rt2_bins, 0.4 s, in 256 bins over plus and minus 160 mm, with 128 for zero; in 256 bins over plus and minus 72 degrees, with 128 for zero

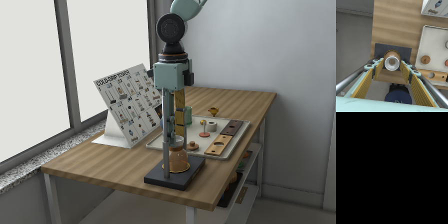R 893 231 139, 0 0 -100, 0 -100 0, 66. Camera 482 1164 546, 40 -86 -31, -91 -41 -3

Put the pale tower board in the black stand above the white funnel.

0 126 128 142 128 128 128 162
